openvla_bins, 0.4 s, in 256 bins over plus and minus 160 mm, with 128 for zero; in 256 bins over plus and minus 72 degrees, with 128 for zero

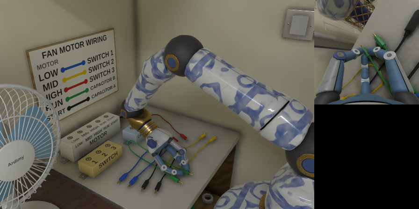R 78 201 872, 65 75 -17, -52 59 61, 11, tips 0 -17 147, 12 4 146, -10 -1 143. Base. Camera 586, 0 -89 -45

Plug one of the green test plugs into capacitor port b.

128 128 128 128 128 128 18 128 128 128 123 126 124 133 125 123 128 128 128
